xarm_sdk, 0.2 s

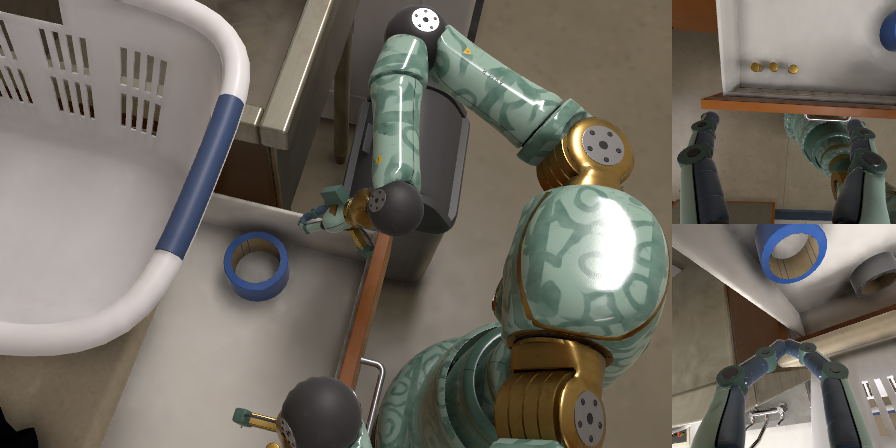R 400 -39 919, 69 -11 -71, 35 92 20, 0, tips 0 -3 96, 0 3 97. L 326 271 1026, 21 0 -98, 0 -100 0, 83, tips 0 50 96, 0 -49 97. Camera 246 402 1819, 11 -44 -89, -97 -26 1
right.set_servo_cartesian([400.3, -39.4, 919.0, 164.6, 42.5, 148.5])
right.set_gripper_position(0)
right.move_thumb(0.0, -2.8, 95.9)
right.move_index(0.0, 3.5, 96.7)
left.set_servo_cartesian([325.6, 271.1, 1025.8, 179.8, -12.0, 0.0])
left.set_gripper_position(850)
left.move_thumb(0.0, 49.6, 96.4)
left.move_index(0.0, -49.3, 96.7)

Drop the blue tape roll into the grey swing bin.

right.set_servo_cartesian([402.9, -35.6, 913.3, 165.6, 42.7, 149.2])
right.move_thumb(0.0, -5.8, 94.9)
right.move_index(0.0, 3.5, 95.7)
